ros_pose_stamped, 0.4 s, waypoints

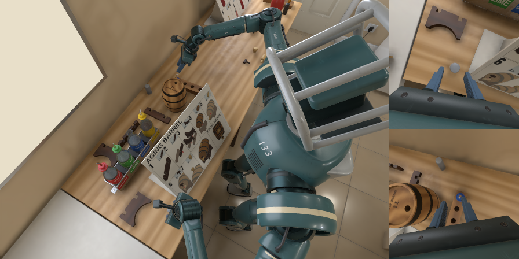R 461 -485 950, 47 7 -88, 14 -99 -1, 34. L 387 194 893, 36 -10 -93, -31 -95 -1, 48. Base. Camera 265 305 1766, 8 -47 -88, -99 -12 -3
right_pose: {position: {x: 0.4606, y: -0.4846, z: 0.9504}, orientation: {x: -0.967, y: -0.067, z: -0.243, w: 0.020}}
right_gripper: {position: 0.0342}
left_pose: {position: {x: 0.3867, y: 0.1941, z: 0.8930}, orientation: {x: 0.969, y: -0.153, z: 0.191, w: 0.023}}
left_gripper: {position: 0.0477}
base: {forward: 0.0000, left: 0.0000, turn_left: 0.000}

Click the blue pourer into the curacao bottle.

right_pose: {position: {x: 0.4541, y: -0.5021, z: 0.9165}, orientation: {x: -0.968, y: -0.065, z: -0.243, w: 0.019}}
left_pose: {position: {x: 0.3867, y: 0.1939, z: 0.8931}, orientation: {x: 0.969, y: -0.153, z: 0.191, w: 0.023}}
base: {forward: 0.0001, left: -0.0002, turn_left: 0.000}
